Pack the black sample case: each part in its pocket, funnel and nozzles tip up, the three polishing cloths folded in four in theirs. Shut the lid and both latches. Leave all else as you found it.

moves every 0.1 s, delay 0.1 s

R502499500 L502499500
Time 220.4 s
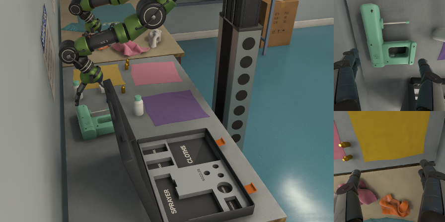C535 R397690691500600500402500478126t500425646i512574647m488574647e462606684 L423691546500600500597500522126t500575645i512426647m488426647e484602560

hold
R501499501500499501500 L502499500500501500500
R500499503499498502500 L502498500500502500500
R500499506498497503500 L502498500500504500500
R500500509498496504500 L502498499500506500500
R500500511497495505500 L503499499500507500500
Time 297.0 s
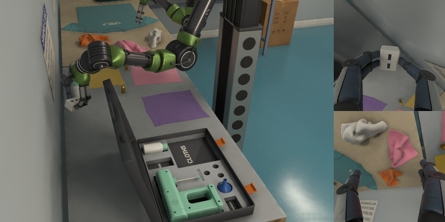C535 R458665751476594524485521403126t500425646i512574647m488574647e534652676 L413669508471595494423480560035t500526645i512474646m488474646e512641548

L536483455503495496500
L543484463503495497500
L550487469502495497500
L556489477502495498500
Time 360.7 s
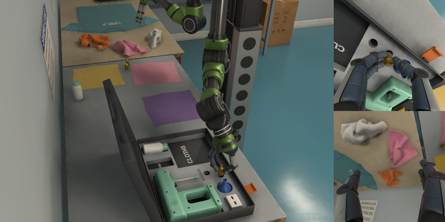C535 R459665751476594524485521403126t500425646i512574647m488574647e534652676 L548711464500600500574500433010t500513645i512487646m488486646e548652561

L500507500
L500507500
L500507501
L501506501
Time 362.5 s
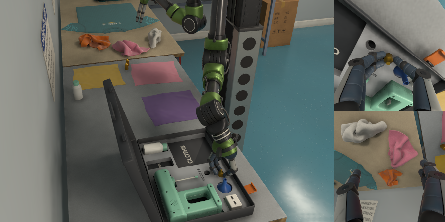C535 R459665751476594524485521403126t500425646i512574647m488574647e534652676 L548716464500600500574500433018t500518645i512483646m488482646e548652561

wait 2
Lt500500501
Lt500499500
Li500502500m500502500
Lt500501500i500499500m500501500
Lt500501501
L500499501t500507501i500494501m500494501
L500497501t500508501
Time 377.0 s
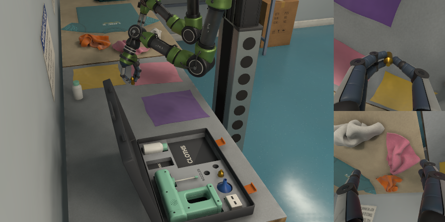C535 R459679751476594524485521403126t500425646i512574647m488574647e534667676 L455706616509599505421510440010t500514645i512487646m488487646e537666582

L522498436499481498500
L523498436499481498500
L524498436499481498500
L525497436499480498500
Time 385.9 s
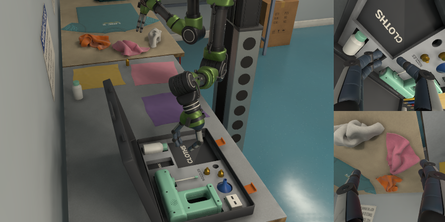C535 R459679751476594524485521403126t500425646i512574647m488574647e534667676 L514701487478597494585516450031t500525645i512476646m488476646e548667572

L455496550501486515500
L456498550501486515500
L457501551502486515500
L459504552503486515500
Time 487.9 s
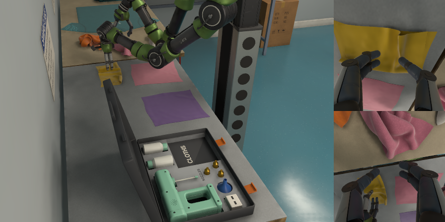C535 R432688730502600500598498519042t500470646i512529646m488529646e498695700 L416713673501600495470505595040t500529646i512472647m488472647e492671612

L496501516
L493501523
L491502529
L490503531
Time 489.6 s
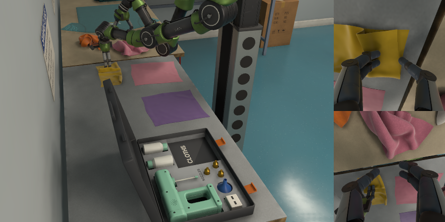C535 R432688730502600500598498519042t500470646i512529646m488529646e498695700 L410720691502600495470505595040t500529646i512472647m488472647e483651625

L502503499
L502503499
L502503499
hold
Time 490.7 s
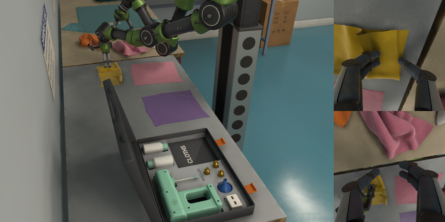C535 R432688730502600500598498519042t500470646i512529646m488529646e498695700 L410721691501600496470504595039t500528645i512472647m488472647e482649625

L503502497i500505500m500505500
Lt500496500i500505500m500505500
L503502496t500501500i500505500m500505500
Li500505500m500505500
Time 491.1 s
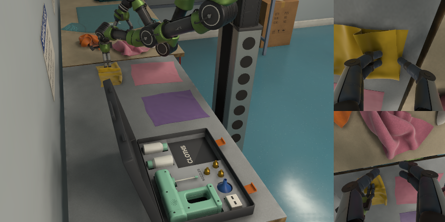C535 R432689730502600500598498519042t500470646i512529646m488529646e498695700 L410721691501600496470504595032t500527645i512478647m488477647e483650625

Li500505500m500505500
Li500505500m500505500
Lt500501500i500505500m500505500
Li500505500m500505500
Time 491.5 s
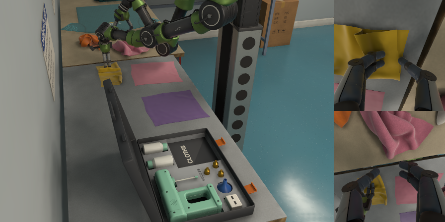C535 R432688730502600500598498519042t500470646i512529646m488529646e498695700 L410721691501600496470504595028t500528645i512483647m488483647e483650625

Li500505500m500505500
Li500505500m500505500
Li500505500m500505500
Li500505500m500505500
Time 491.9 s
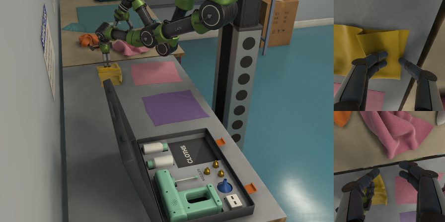C535 R432688730502600500598498519042t500470646i512529646m488529646e498695700 L410721691501600496470504595023t500529645i512489647m488489647e483650625

Li500505500m500505500
Lt500501501i500506500m500505500
Li500506500m500506500
Li500506500m500506500
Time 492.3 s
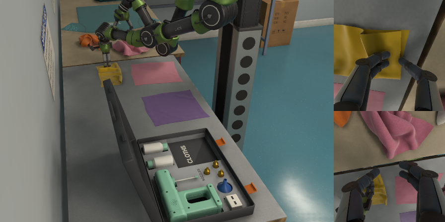C535 R432688730502600500598498519042t500470646i512529646m488529646e498695700 L410721691501600496470504595018t500529645i512494647m488494647e483650625

Lt500492498i500506497m500506497
Lt500483495i500511494m500511494
Lt500476492i500515491m500515491
hold
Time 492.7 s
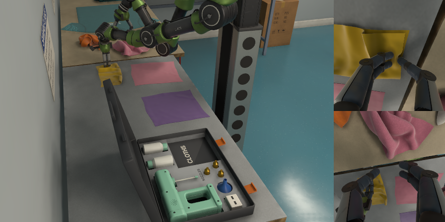C535 R432689730502600500598498519042t500470646i512529646m488529646e498695700 L410721691501600496470504595004t500523644i512502645m488502644e483650625

L502499497i500510495m500510495
hold
L502499497i500510495m500510495
L502499497i500510495m500511495
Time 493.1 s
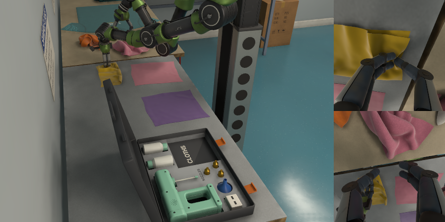C535 R432688730502600500598498519042t500470646i512529646m488529646e498695700 L410721690501600496470505595000t500518643i512505643m488504643e483650625

hold
L503499497t500485495
L503499497
hold
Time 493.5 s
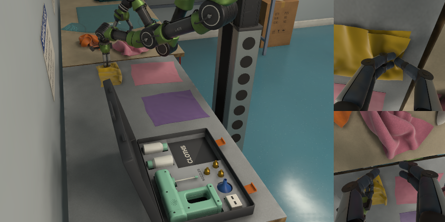C535 R432688730502600500598498519042t500470646i512529646m488529646e498695700 L410721690501600495470505595000t500519643i512505644m488505644e483651624

L502499497t500484494i500510494m500511494
L502499497
hold
hold
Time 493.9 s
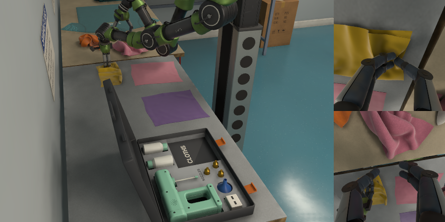C535 R432688730502600500598498519042t500470646i512529646m488529646e498695700 L410721689502600495470505595000t500519643i512505644m488505644e484652624

hold
L501498499501500500500
L501497500
L501495501502500501500
L500493502503500501500
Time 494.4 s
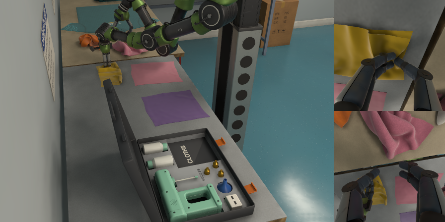C535 R432688730502600500598498519042t500470646i512529646m488529646e498695700 L410721689502600496470504595000t500518643i512505644m488505644e484653623

L499494503504500502500
L499496504504500501500
L498499505504500501500
L497499506504500501500
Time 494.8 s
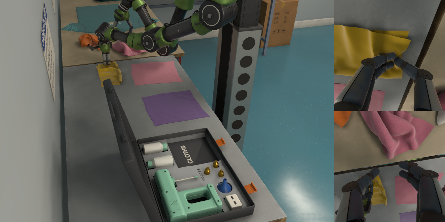C535 R432688730502600500598498519042t500470646i512529646m488529646e498695700 L410720690500600499470501596000t500518643i512505644m488505644e484654623

L498500505504500501500
L499500504
L500499501502500501500
L501499500
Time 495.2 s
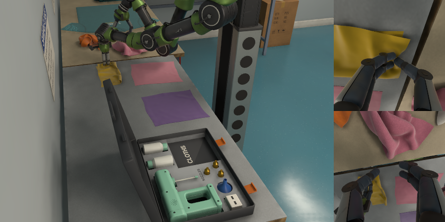C535 R432688730502600500598498519042t500470646i512529646m488529646e498695700 L408720693499600503470497595000t500518643i512505644m488505644e483653623

hold
hold
L501499498
L502499497499500500500
L502499495
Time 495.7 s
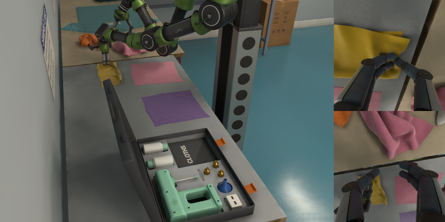C535 R432688730502600500598498519042t500470646i512529646m488529646e498695700 L408720693499600504471496595000t500518643i512505644m488505644e484653623

L503499493498500500500
L503499492498500499500
L503500492497500499500
L502500492497500499500
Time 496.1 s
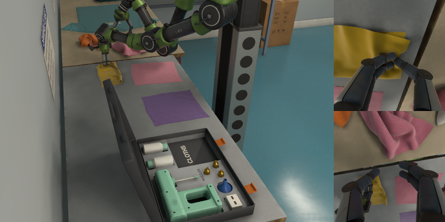C535 R432688730502600500598498519042t500470646i512529646m488529646e498695700 L409720691500600502471498596000t500518643i512505644m488505644e484654622

L502499492
L502499493498500499500
L503499494498500500500
hold
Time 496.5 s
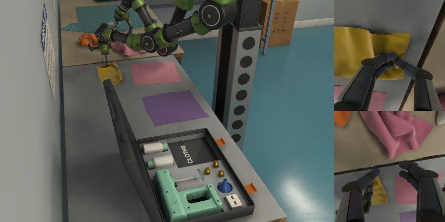C535 R432688730502600500598498519042t500470646i512529646m488529646e498695700 L409721689501600499470501596000t500518643i512505644m488505644e484655622

hold
hold
hold
Lt500505501i500493501m500493500
L501499499t500518503
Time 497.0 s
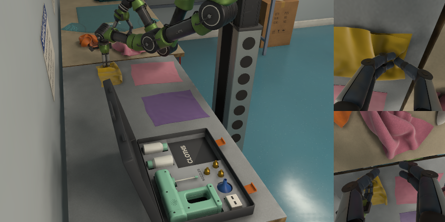C535 R432688730502600500598498519042t500470646i512529646m488529646e498695700 L409720688500600498470502596000t500518643i512505644m488505644e484655622

Li500492502m500493501
Lt500517501i500490502m500490502
Li500491502m500491502
hold
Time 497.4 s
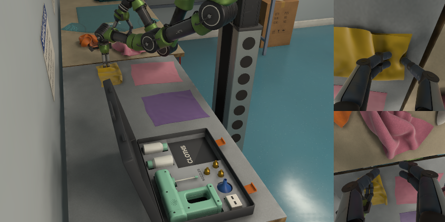C535 R432688730502600500598498519042t500470646i512529646m488529646e498695700 L409721688500600498470502596025t500537646i512495646m488495645e484655622

Lt500502500m500497501
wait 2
L502498500
L503498501499500499500
L505497502497500499500
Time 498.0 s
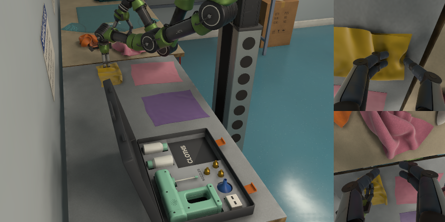C535 R432688730502600500598498519042t500470646i512529646m488529646e498695700 L409720688500600498470502596033t500540646i512491647m488490647e484655622

L506497503496500499500
L506498503
L505500502497500499500
L503501501
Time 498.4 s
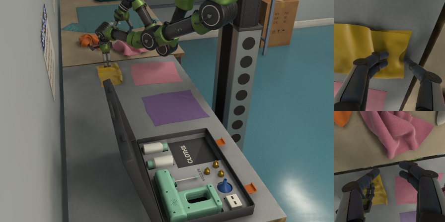C535 R432689730502600500598498519042t500470646i512529646m488529646e498695700 L410720689502600495470506595033t500540646i512491647m488490647e484652624

L503503500
hold
L502502499
Lt500501500
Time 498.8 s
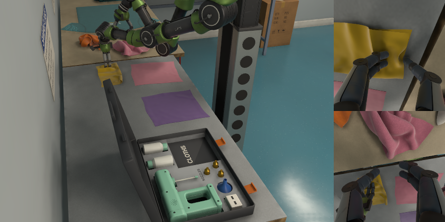C535 R432688730502600500598498519042t500470646i512529646m488529646e498695700 L410721690502600494470507595032t500540645i512491647m488490647e483650625

L502502499t500502500
Lt500503500
Lt500505501
Lt500506501
Lt500507501
Lt500494501
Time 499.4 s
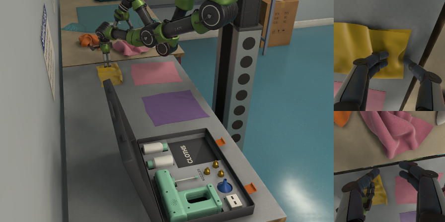C535 R432688730502600500598498519042t500470646i512529646m488529646e498695700 L410721690502600494471506595032t500539645i512491647m488490647e483650625

Lt500484501
Lt500485501
hold
hold
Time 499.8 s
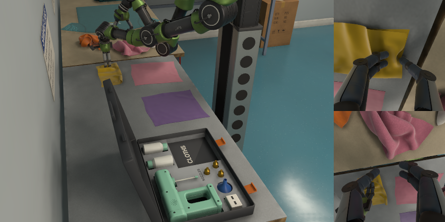C535 R432689730502600500598498519042t500470646i512529646m488529646e498695700 L410720691502600494471506595022t500530647i512491647m488490647e483649625

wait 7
L503502496
hold
Lt500494500
L503501496t500492500
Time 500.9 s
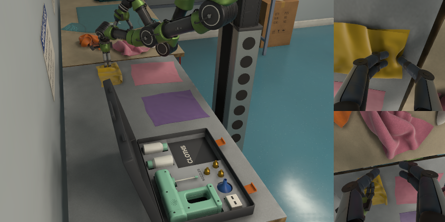C535 R432688730502600500598498519042t500470646i512529646m488529646e498695700 L410720691502600494471506595020t500528647i512491647m488490647e483649625

Lt500490499
Lt500490499
Lt500491499
Lt500492499
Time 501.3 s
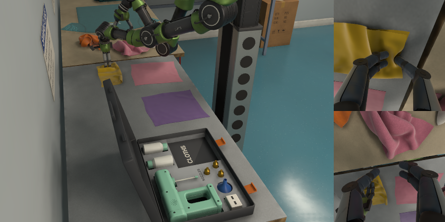C535 R432688730502600500598498519042t500470646i512529646m488529646e498695700 L410721690502600494471506595012t500520647i512491647m488490647e483650625

Lt500492499
Lt500491499
Lt500491499
Lt500492498
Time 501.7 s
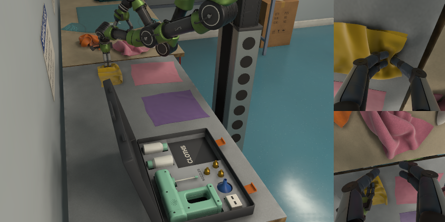C535 R432688730502600500598498519042t500470646i512529646m488529646e498695700 L410721690502600494471507595003t500511646i512490647m488490647e483650625

Lt500493498
hold
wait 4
L502499498
L502499497
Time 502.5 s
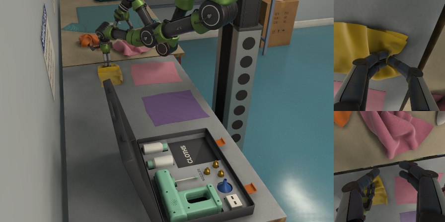C535 R432688730502600500598498519042t500470646i512529646m488529646e498695700 L411721690502600493471507595000t500505646i512489647m488489647e483650625

hold
L502499497
L502500497
hold
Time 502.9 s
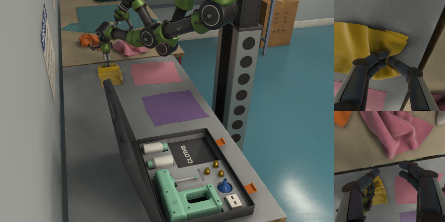C535 R432688730502600500598498519042t500470646i512529646m488529646e498695700 L411721690502600493471507595000t500505645i512489647m488489647e483651625

hold
L502500498
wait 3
L502499498
L502497498
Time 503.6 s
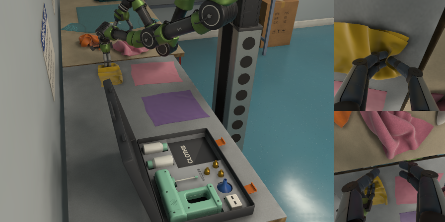C535 R432688730502600500598498519042t500470646i512529646m488529646e498695700 L411721689502600493471507595000t500504645i512489647m488489647e483651624

L502494497
L502491497
L502488496
L502485496501500501500
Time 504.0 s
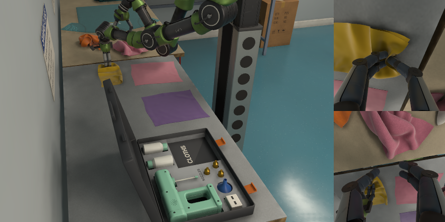C535 R432689730502600500598498519042t500470646i512529646m488529646e498695700 L411720689502600493471507595000t500504645i512489647m488489647e484653624

L503484494502500501500
L504483492503500501500
L504482490503500501500
L505482489503500501500
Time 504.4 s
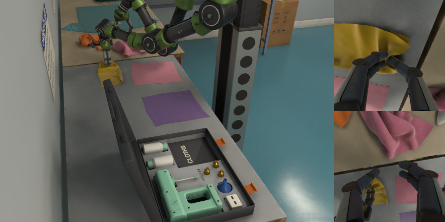C535 R432688730502600500598498519042t500470646i512529646m488529646e498695700 L411715687501600495471505595000t500504645i512489647m488489647e486657622

L504482489503500501500
L504483490503500501500
L504486492
L503489494502500500500
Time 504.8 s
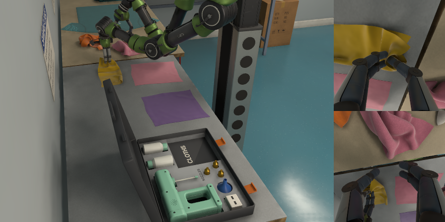C535 R432688730502600500598498519042t500470646i512529646m488529646e498695700 L412710684500600499470501596000t500504645i512489647m488489647e488663618

hold
hold
hold
hold
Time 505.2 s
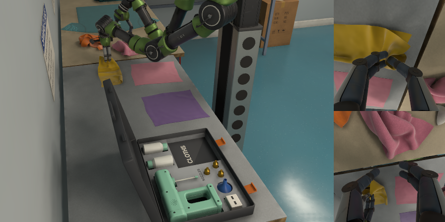C535 R432688730502600500598498519042t500470646i512529646m488529646e498695700 L413707683500600500470500596000t500504645i512489647m488489647e488664617

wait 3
L501500501
L501502503
L500505507501500501500
L500507510502500501500
L499510513503500501500
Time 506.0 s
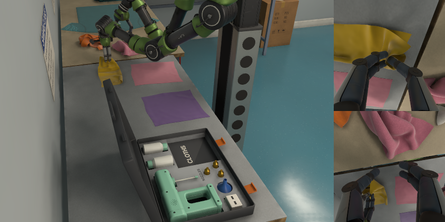C535 R432688730502600500598498519042t500470646i512529646m488529646e498695700 L413708684500600500470500596000t500504645i512489647m488489647e488664618

L499511514504500501500
L498511515
L498511515504500501500
L499511514504500502500
